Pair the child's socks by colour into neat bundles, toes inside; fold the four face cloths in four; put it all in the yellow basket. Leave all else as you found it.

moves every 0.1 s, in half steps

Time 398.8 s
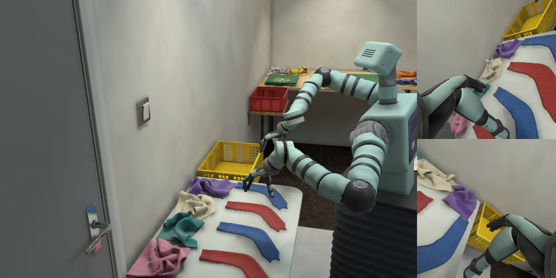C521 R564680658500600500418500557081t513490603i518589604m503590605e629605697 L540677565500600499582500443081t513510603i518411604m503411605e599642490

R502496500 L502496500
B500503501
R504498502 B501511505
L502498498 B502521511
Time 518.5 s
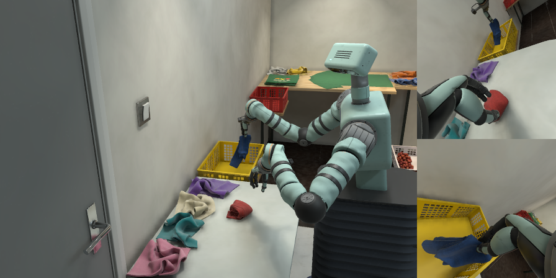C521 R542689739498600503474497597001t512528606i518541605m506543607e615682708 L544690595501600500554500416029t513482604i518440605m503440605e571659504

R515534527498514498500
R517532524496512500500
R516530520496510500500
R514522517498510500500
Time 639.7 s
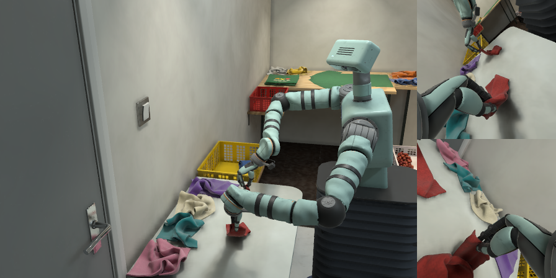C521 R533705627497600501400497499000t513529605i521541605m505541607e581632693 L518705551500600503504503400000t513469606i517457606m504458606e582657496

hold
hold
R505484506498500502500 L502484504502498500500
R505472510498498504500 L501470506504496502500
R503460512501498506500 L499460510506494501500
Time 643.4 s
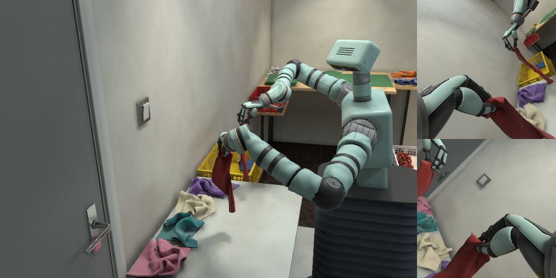C521 R531638643454588492413453484000t512530605i519542605m504541606e600600719 L509639568482588544534547419000t512469605i517456606m504458606e579640493

hold
hold
hold
hold
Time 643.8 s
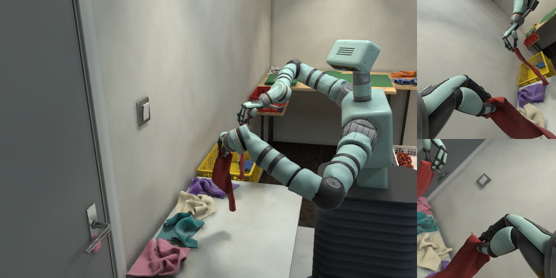C521 R531638643454588492413453484000t512530605i519542605m504541606e600600719 L509639568482588544534547419000t512469605i517456606m504458606e579640493

hold
hold
hold
hold
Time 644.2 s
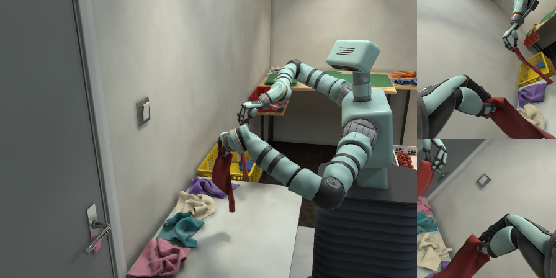C521 R531638643454588492413453484000t512530605i519542605m504541606e600600719 L509639568482588544534547419000t512469605i517456606m504458606e579640493

hold
hold
hold
hold
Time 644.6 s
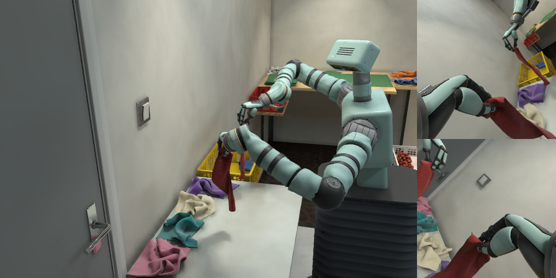C521 R531638643454588492413453484000t512530605i519542605m504541606e600600719 L509639568482588544534547419000t512469605i517456606m504458606e579640493

hold
hold
hold
hold
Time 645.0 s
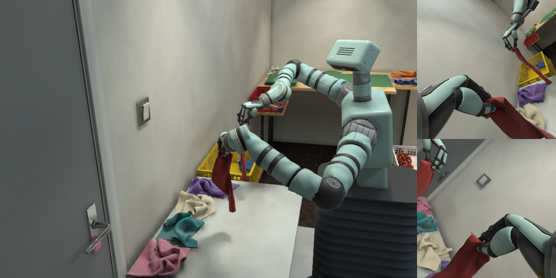C521 R531638643454588492413453484000t512530605i519542605m504541606e600600719 L509639568482588544534547419000t512469605i517456606m504458606e579640493

hold
hold
hold
hold
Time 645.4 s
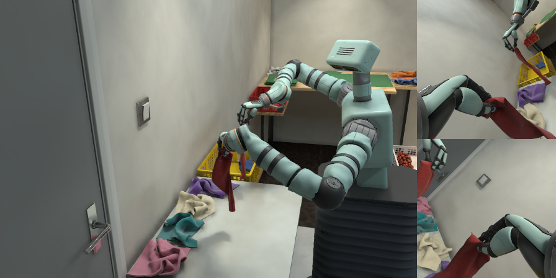C521 R531638643454588492413453484000t512530605i519542605m504541606e600600719 L509639568482588544534547419000t512469605i517456606m504458606e579640493

hold
hold
hold
hold
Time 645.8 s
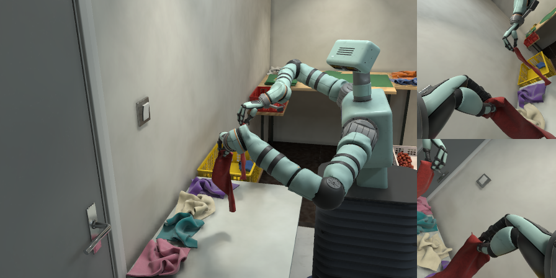C521 R531638643454588492413453484000t512530605i519542605m504541606e600600719 L509639568482588544534547419000t512469605i517456606m504458606e579640493

hold
hold
hold
R516498514500496500500e518496518 L507496513
R531498531500490500500e538494532 L513496527500502500500
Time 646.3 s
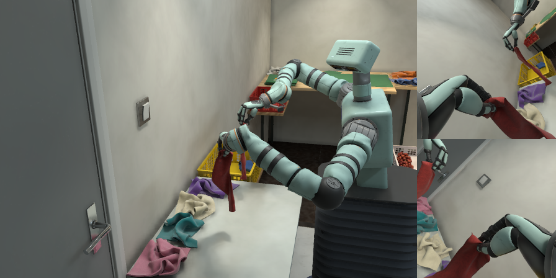C521 R532638644454588492413453483000t512530605i519542605m504541606e602599720 L509640569482588544534547419000t512469605i517456606m504458606e578640493

R543496544502486498500e555496546 L518496538498506500500
R552498551502484496500 L523496546498508500500
R554500553502482496500 L523500548498508500500
R554498553502480496500 L521498544498510500500
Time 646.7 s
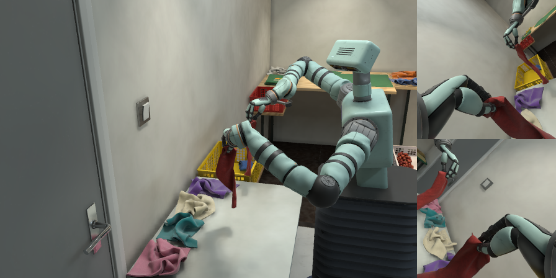C521 R543638654457589487415455472000t512530605i519542605m504541606e617599731 L514640578484589543529546416000t512469605i517456606m504458606e575640495

R553502549504478496500 L520500538500510498500
R551504543503478494500 L522502534500510498500
R544504538503480494500 L519502530498510500500
R540504532504478496500 L517504524498510500500
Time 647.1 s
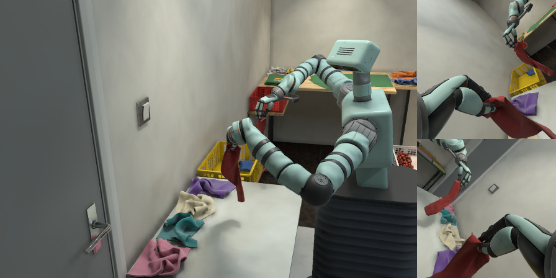C521 R554640664462591483419459458000t512530605i519542605m504541606e635598738 L518641586488590543523545414000t513469605i517456606m504458606e571640498

R535506526501478494500 L516506520498510500500
R533506525501478494500 L514506517500510500500
R528506519504478496500 L513506513500510500500
R524508516504480496500 L513506509498510500500
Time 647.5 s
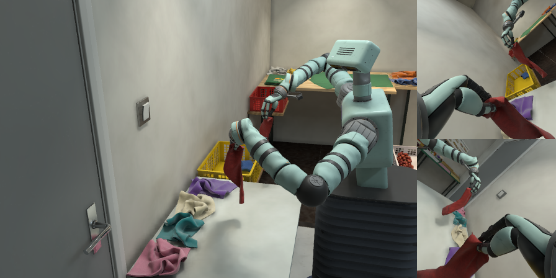C521 R561642669469593479426462444000t512530605i519542605m504541606e646597740 L521643590492590543516544412000t513469605i517456606m504458606e570642500

R519508512504480496500 L513506507498510500500
R517510508502478496500 L511508505498510498500
R515510506502478496500 L510510503498508498500
R513510505504478496500 L510510501498508500500
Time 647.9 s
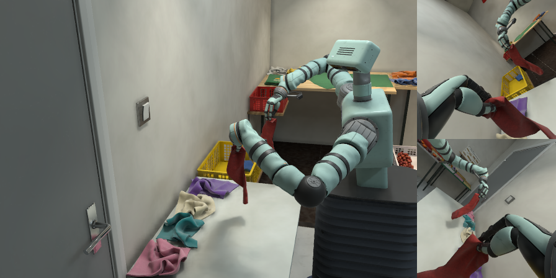C521 R565644671475594476435465432000t513530605i519542605m504540606e648599740 L523645591496591542510542410000t513469605i517456606m504458606e569644501

R508510503504478496500 L512510499498510500500
R504512500504480496500 L510512495498510500500
R499516492504482496500e472502499 L507516489496510500500
R494522483504484496500 L506520481494508499500
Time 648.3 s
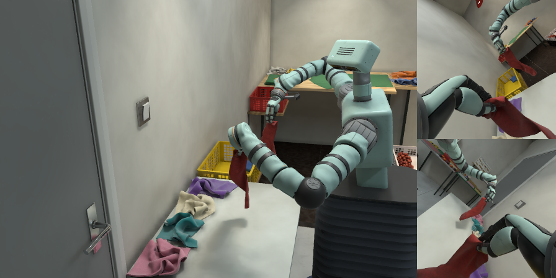C521 R565648671482595475445469422000t513530605i519542605m504540606e644601741 L524649590498592540503540408000t513469605i517456606m504458606e569645502

R487528471506488497500 L503526470494508499500
R482532462506488497500 L500532458494508501500
R481534458506488497500 L497536454494508501500
R481536458506490497500 L497536456494506501500
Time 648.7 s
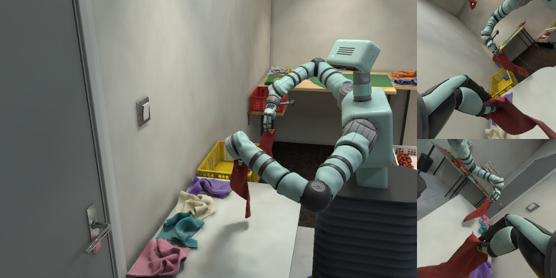C521 R561656663487597477453474416000t513530605i519542605m504540606e631603739 L524657582501593536498536407000t513469605i517456606m504458606e572647499

R482534462506494497500 L500534460494504501500
R486532465 L502534462494502499500
R486532467504500500500 L502532464494500501500
R487534469504500500500 L502532466494500501500
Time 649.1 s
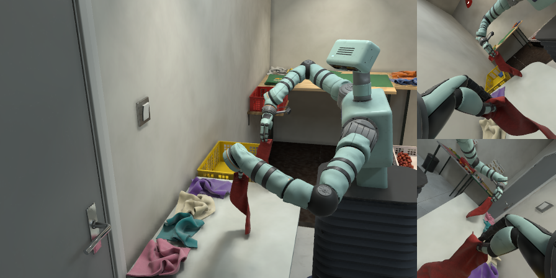C521 R557664655490598481455478414000t513530605i519542605m504540606e619604734 L524665573501595533496533406000t513469605i517456606m504458606e577648496

R487532469504500500500e455496473 L500534466494500501500
R487532469504500498500e452492467 L500534466494500501500
R487534469504500498500e452494465 L500534466
R487534469504500500500e454498465 L502534466496500500500
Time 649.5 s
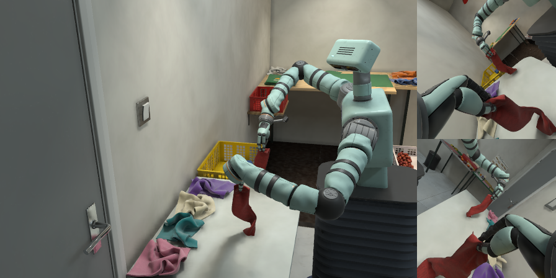C521 R553672648492598483455481413000t513530605i519542605m504540606e609603727 L523673565501596530496530405000t513469605i517456606m504458606e581650494

R487534469504500500500e456502464 L503534468494500501500
R487534469504502500500e456502460 L501532468494500501500
R487532469504502500500e455500454 L501532468494500501500
R487534469504500498500 L502534466494500501500
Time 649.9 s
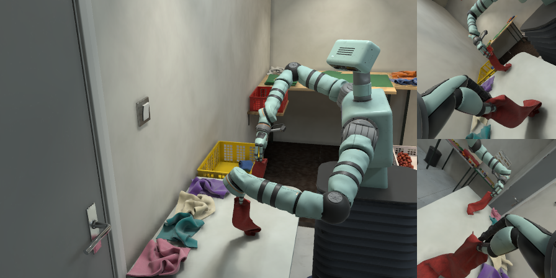C521 R550681641493599486454485413000t513530605i519542605m504540606e599603719 L523682557501597526496526404000t513469605i517456606m504458606e584652493

R487532469506500499500 L502532466494500501500
R487532469504500500500 L501532468494500501500
R486532467504500500500 L502532466
R486534467504500500500 L502532466494500501500
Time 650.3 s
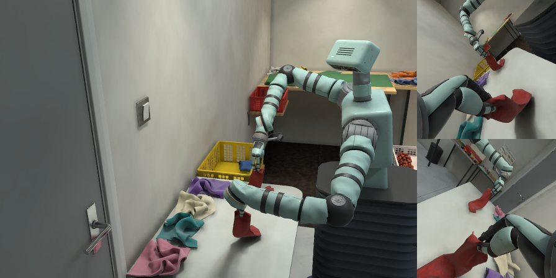C521 R546689634495599490454488412000t513530605i519542605m504540606e590603708 L523690549501597523496523403000t513469605i517456606m504458606e587654492

R486532467504500500500 L500532464
R487532469504502498500 L500530466496500500500
R484530467 L502530466494500501500
R484530467502500500500 L502530466
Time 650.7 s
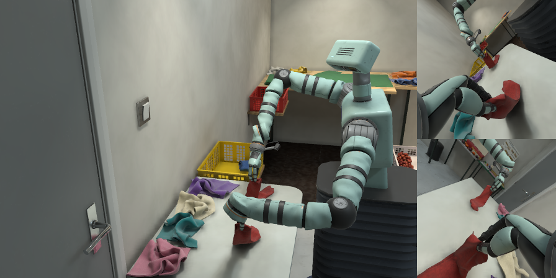C521 R542697626496600492454491412000t513530605i519542605m504540606e583607697 L522698540501598520496520402000t513469605i517456606m504458606e588656492

R486532467504500500500 L502530464496500500500
R486532467504500500500e481532458 L500528464494500501500
R484530467504500500500 L500530464494500501500
R484530467 L500530466496500500500
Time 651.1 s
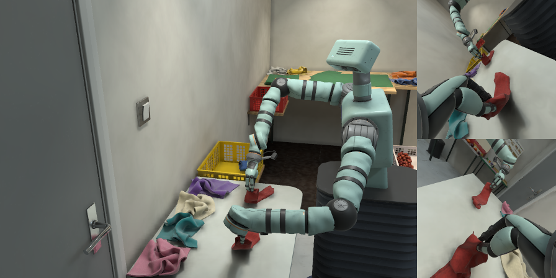C521 R538705619498600495454495411000t513530605i519542605m504540606e580615689 L522705532501599517496517401000t513469605i517456606m504458606e589658493

R484530467502500500500 L502528466496500500500
R484530467504500500500 L502528464494500501500
R484530467 L500528464494500501500
R486530465502500500500 L500528464
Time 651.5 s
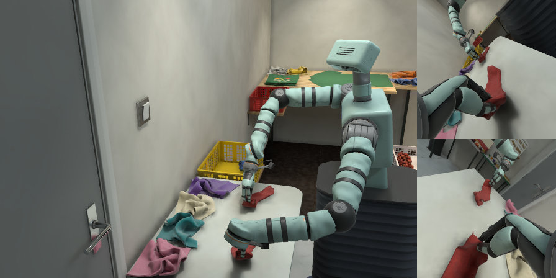C521 R534713611499600497454497411000t513530605i519542605m504540606e578626682 L521713523501599514496514401000t513469605i517456606m504458606e589660494

R487528469504500500500 L502526466496500500500
R487524473 L501520472494500501500
R492518479 L502516478
R495512486502500500500 L502512484
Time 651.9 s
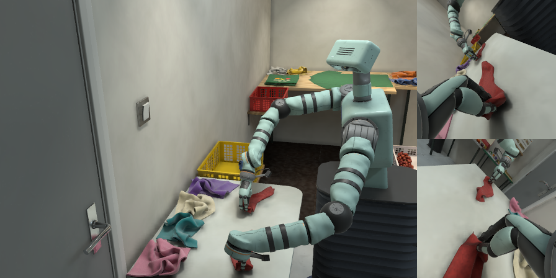C521 R531719605500600499454499411000t513530605i519542605m504540606e578635676 L521719516501599512496512401000t513469605i517456606m504458606e587661496

R499504492 L503504492498500500500
hold
hold
hold
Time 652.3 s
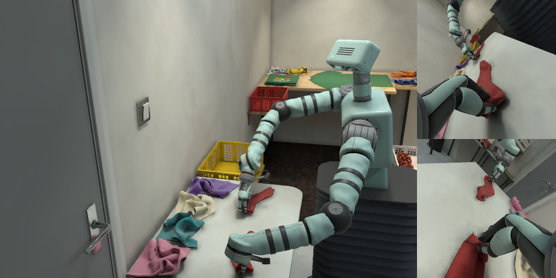C521 R530720604500600500454500411000t513530605i519542605m504540606e578637674 L521720515501599511496511401000t513469605i517456606m504458606e587662496

hold
hold
L500494502
hold
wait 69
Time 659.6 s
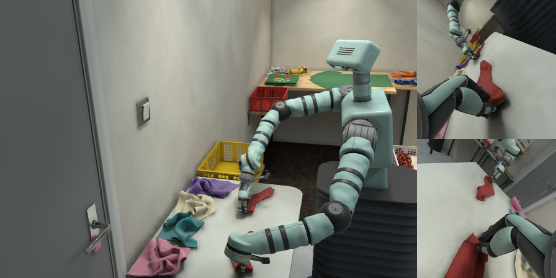C521 R530720604500600500454500411000t513530605i519541605m504540606e578637674 L521719515501599511496511401000t513469605i517456606m504458606e587661496

R502504500
R502508500
R504504500
hold
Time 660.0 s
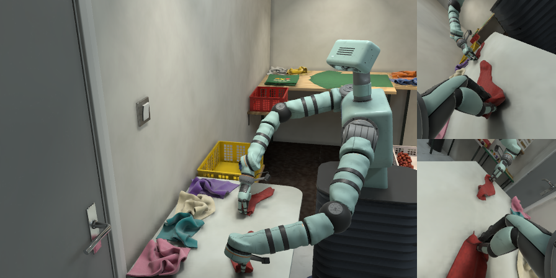C521 R530721603500600500454500411000t513530605i519541605m504540606e578639674 L521719515501599511496511401000t513469605i517456606m504458606e587661496

hold
Rm501491495
R502498502t501514495i498495498m500499498
Rt500497499i500513502m500513500
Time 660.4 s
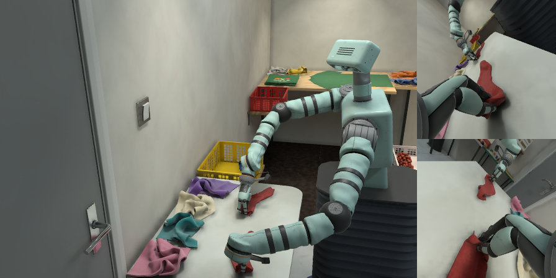C521 R530721603500600500454500411000t512530605i518542605m502540606e578639674 L521719515501599511496511401000t513469605i517456606m504458606e587661496

Rt500484500i500522500m501521500
Rt500481500i499521500m501522499
Ri499514498
Rt500494500
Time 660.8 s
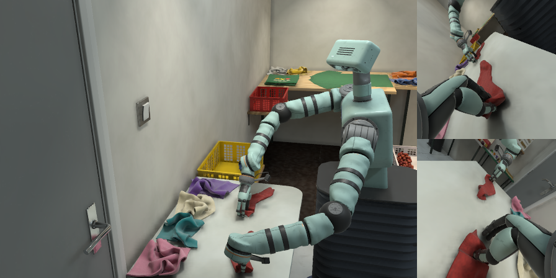C521 R530722603500600500454500411036t512515605i518564606m503563605e578639674 L521719515501599511496511401000t513469605i517456606m504458606e587661496

hold
hold
Ri500500501
hold
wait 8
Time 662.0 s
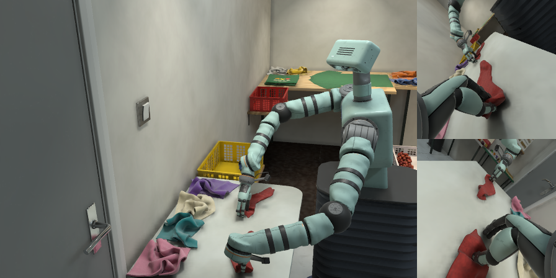C521 R530721603500600500454500411040t512513605i517566606m503566605e578639674 L521719515501599511496511401000t513469605i517456606m504458606e587661496

R504496500e507524509
Re512544519
Re516550518
R502494502t500503500i500496500m500498501e518548514
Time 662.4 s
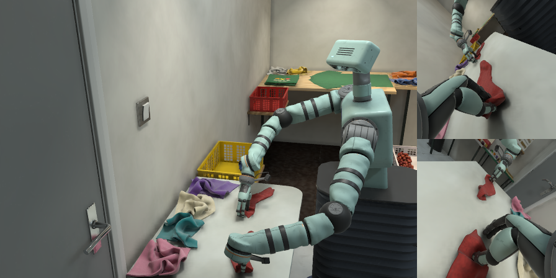C521 R530721603500600500454500411040t512513605i517565606m503565605e580646677 L521719515501599511496511401000t513469605i517456606m504458606e587662496

R502484502i500497499m500499500e509522509
R504472500t501510499i500493499m500497500e499494506
R503462494498502502500t500501500i500499500m500499500
R504458485498504502500t500507499i500495500m500497500
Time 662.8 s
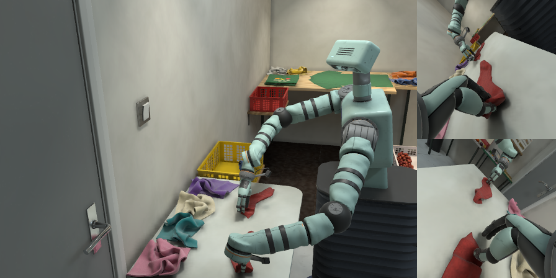C521 R530715602499600500453499412030t513519604i517560605m503563605e581646679 L521719515501599511496511401000t513469605i517456606m504458606e587662496

R510458477498508500500t500498500i500501500m500498500
R513458466498512500500t500498500
R516464458498514502500
R519474454498512502500
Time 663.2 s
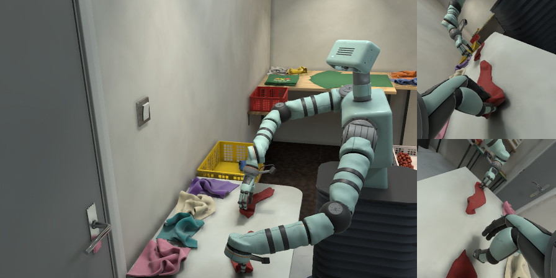C521 R533708594498600499445498416031t513518604i517561605m503561605e579639676 L521719515501599511496511401000t513469605i517456606m504458606e587661496

R518482460498508500500
R513486468498506500500
R508492483
R506496495
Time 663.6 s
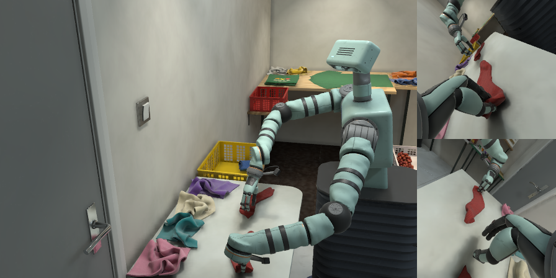C521 R534706588498600498442497419031t513517604i517561605m503561605e578638672 L521719515501599511496511401000t513469605i517456606m504458606e587662496

hold
hold
R503500490498500502500
R504502477496498502500
R505506467494494505500
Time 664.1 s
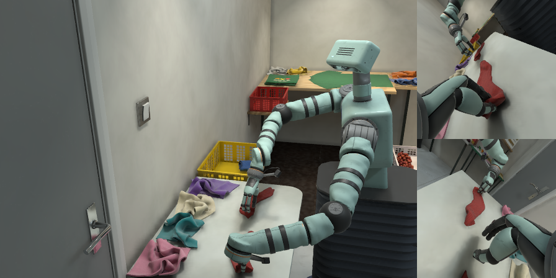C521 R535706585498600497443496418031t513517604i517561605m503561605e578639669 L521719515501599511496511401000t513469605i517456606m504458606e587661496

R504512459492494505500
R502518460491494507500
R502524460489492507500
R502528464489492507500
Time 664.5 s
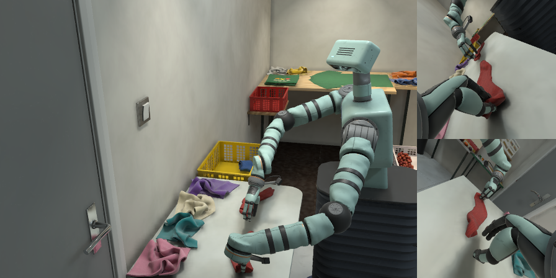C521 R534711575494599490448488416031t513517604i517561605m503561605e580646662 L521719515501599511496511401000t513469605i517456606m504458606e587661496

R501530470491492507500
R501530476494496505500
R502530482
R501528488
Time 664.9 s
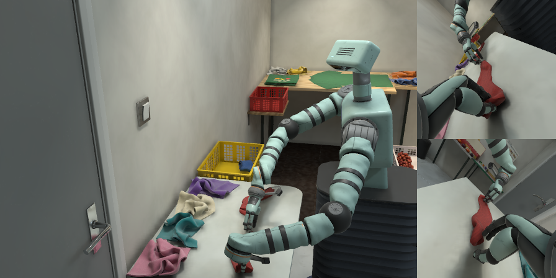C521 R534719569492599485451483414031t513517604i517561605m503561605e584652655 L521719515501599511496511401000t513469605i517456606m504458606e587661496

R501522492
R504510498
hold
hold
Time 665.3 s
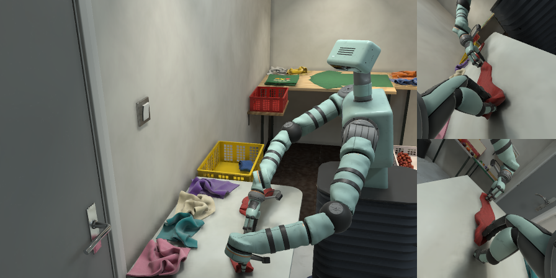C521 R534721568491599485451483415030t512518604i517561605m503561605e585654652 L521719515501599511496511401000t513469605i517456606m504458606e586662496

hold
R502504500t500503500i500496500m500495500
R502504498
R502504498i500496500m500495500
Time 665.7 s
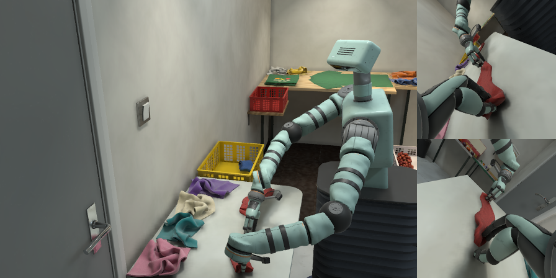C521 R534721568492599486451483414027t512518604i517558605m503558605e585654651 L521719515501599511496511401000t513469605i517456606m504458606e586662496

R500504498i500496500m500495500
R500504498t500503500i500496500m500495500
R502504498t500500501i500496500m500495500
Rt500498500i500496500m500495500
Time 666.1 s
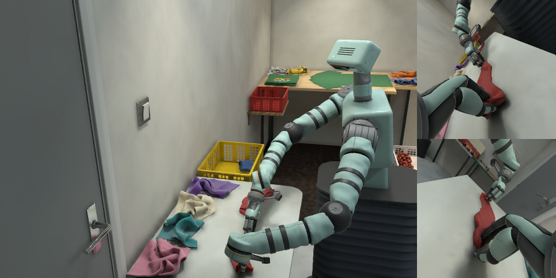C521 R533721567492599486451483414021t512519604i517554605m504552605e586655650 L521719515501599511496511401000t513469605i517456606m504458606e586662496

Ri500496500m500495500
Rt501499500i500495500m500495500
Ri500495500m500495500
Ri500495500m500495500
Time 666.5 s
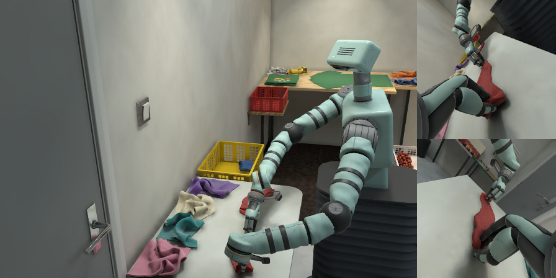C521 R533721567492599486451483414016t512519604i517548605m504546605e586655650 L521719515501599511496511401000t513469605i517456606m504458606e586662496

Ri500495500m500495500
Ri500495500m500495500
Ri500494499m500495500
Ri500494499
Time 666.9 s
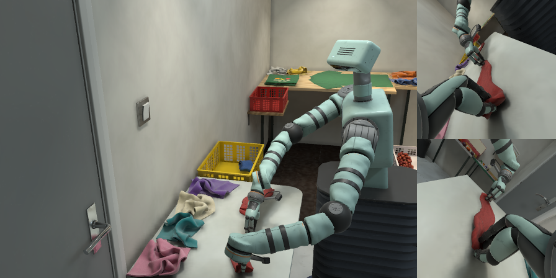C521 R533721567492599485451483414010t512519604i517543606m503540606e586655650 L521719515501599511496511401000t513469605i517456606m504458606e586662496

Rt501505500m500499499
Rt502513498i499493497m500497497
Rt502521495i499489495m501494496 L502498502
Rt502521494i499490495m501493497
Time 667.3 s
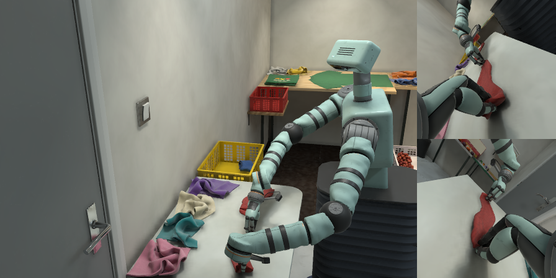C521 R533722567492599485451483415000t513524603i517536603m504536603e586655650 L521719515501599511496511401000t513469605i517456606m504458606e586662496

hold
Rm500498499 L502494502
R505494506t502518494i499489494 L502488504
R505484510t502518494 L503480506
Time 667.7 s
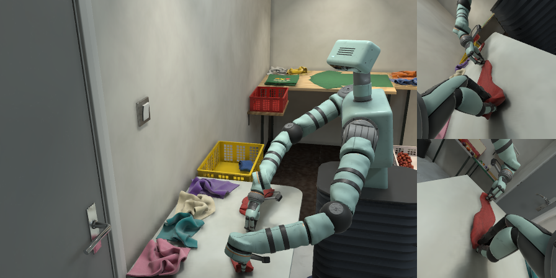C521 R533722567491599485451483415000t512527603i517537604m504532602e586655651 L521719515501599511496511401000t513469605i517456606m504458606e587661496

R503470514t502518494 L503472506
R506460515 L503464508
R508456517 L503458510
R508454519 L503456512
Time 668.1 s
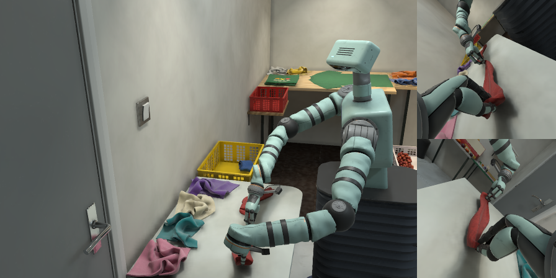C521 R534714570491598485451483415000t512528603i517538604m504533602e582650657 L521712517501599511496511401000t513469605i517456606m504458606e588658493

R508452517 L503454512
R506452517 L505456510
R506458517 L505460510
R508462515 L503462510
